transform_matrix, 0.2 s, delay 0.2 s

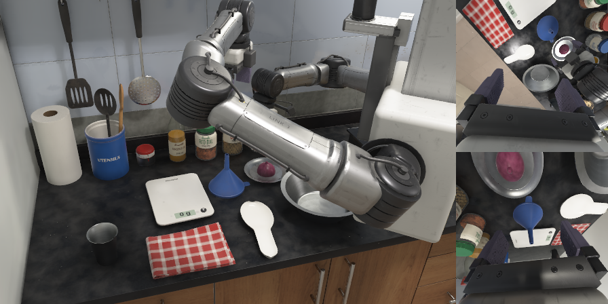R 441 -162 166, 9 24 -97, -82 57 7, 94. L 448 -20 396, 0 0 -100, 0 -100 0, 94. Base. Camera 26 929 849, 36 -77 -54, -90 -43 1
right matrix: -0.566 -0.820 0.086 0.441 -0.786 0.568 0.244 -0.162 -0.249 0.070 -0.966 0.166; gripper: 0.094
left matrix: 1.000 0.000 0.001 0.448 0.000 -1.000 0.001 -0.020 0.001 -0.001 -1.000 0.396; gripper: 0.094
base: 0.000 0.000 0.000

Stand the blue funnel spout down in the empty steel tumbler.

right matrix: -0.464 -0.878 0.121 0.438 -0.849 0.479 0.221 -0.129 -0.252 -0.001 -0.968 0.167
left matrix: 1.000 0.000 0.000 0.448 0.000 -1.000 0.000 -0.020 0.000 0.000 -1.000 0.395
